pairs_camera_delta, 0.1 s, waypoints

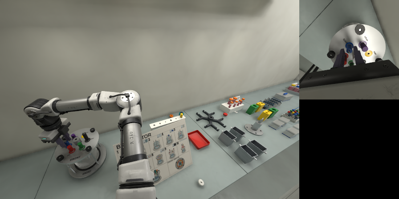R -442 223 525, -1 83 55, 3 -55 83, 27. Base. Camera 699, 0 -83 -56

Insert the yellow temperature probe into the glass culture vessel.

position x=+50 y=-61 z=-17 rotation rx=+0.0 ry=+4.2 rz=+3.0 grip=+5 | base forward=+0 left=-1 turn_left=+0.0
